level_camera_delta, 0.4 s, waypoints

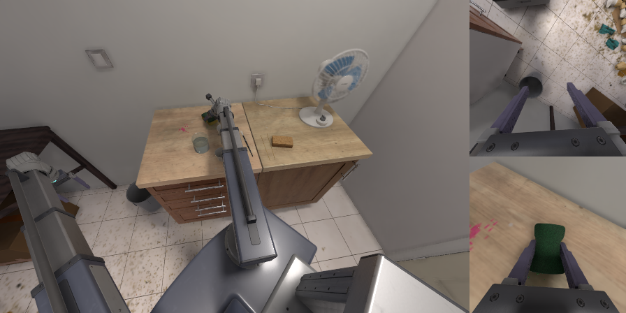R -160 631 819, -42 74 53, 78 0 63, 47. L -742 694 338, 0 100 0, -65 0 -76, 80. Camera 1524, 0 78 63, 100 0 0

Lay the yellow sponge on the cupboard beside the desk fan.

R483500486500500500499 L500500500
